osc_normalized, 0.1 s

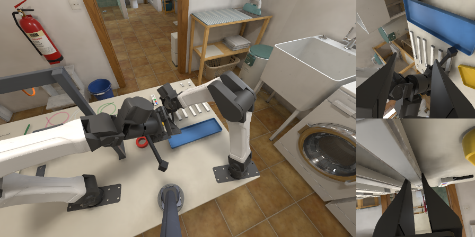R 454 -48 13, 69 14 -71, -20 98 0, 17. L 182 -43 189, 42 -69 -59, 16 70 -70, 52. Camera -86 -13 638, 60 -10 -79, -17 -99 0

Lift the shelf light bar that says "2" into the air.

[0.000, -0.002, 0.000, 0.000, 0.000, 0.000, 0.82, 0.001, -0.005, -0.001, -0.004, 0.004, 0.006, -0.38]
